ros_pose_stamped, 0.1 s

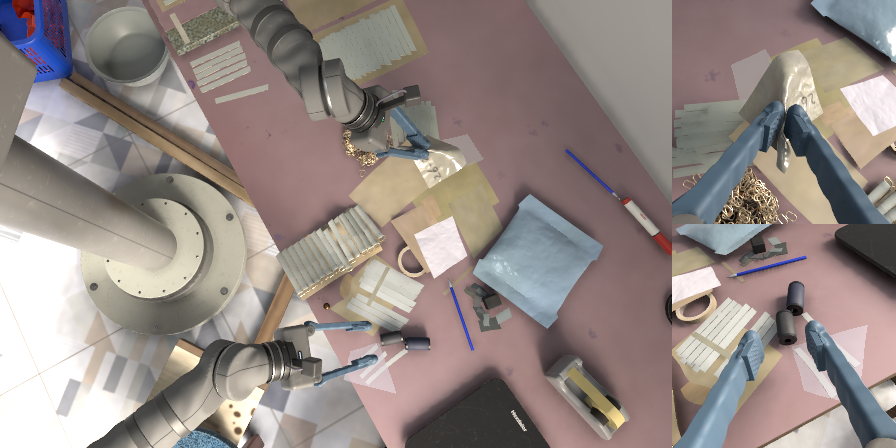R 666 -138 794, 80 33 -50, 37 -93 -1, 42. L 693 224 839, 68 4 -73, 5 -100 0, 2. Camera 615 -126 1750, -4 19 -98, 98 21 0
right_pose: {position: {x: 0.6664, y: -0.1378, z: 0.7941}, orientation: {x: -0.851, y: -0.164, z: -0.489, w: 0.097}}
right_gripper: {position: 0.0419}
left_pose: {position: {x: 0.6926, y: 0.2244, z: 0.8391}, orientation: {x: -0.930, y: -0.025, z: -0.366, w: 0.010}}
left_gripper: {position: 0.0022}

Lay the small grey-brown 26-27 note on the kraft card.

right_pose: {position: {x: 0.6663, y: -0.1378, z: 0.7941}, orientation: {x: -0.851, y: -0.163, z: -0.489, w: 0.097}}
left_pose: {position: {x: 0.6568, y: 0.1786, z: 0.8423}, orientation: {x: -0.935, y: -0.024, z: -0.353, w: 0.012}}
left_gripper: {position: 0.0053}
